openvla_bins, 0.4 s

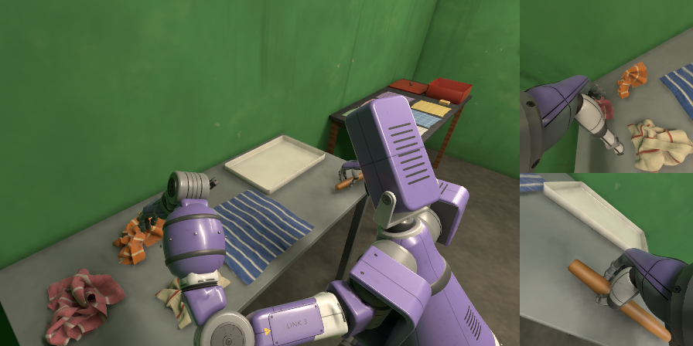R 406 43 1438, -4 83 56, -70 -43 57, 28, tips 16 24 124, 21 67 126, 4 67 125, -12 67 122. L -238 152 793, -5 83 56, 86 32 -40, 96, tips 15 12 123, 21 -106 124, 4 -106 125, -13 -107 122. Base. Camera 1702, 5 -83 -56

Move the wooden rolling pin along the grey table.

101 136 109 128 127 127 36 128 128 128 128 128 128 128 128 128 128 128 128 128 128 128 128 128 128 255 128 128 128 128 128 128 128 128 128 128 128 128 128 128 128
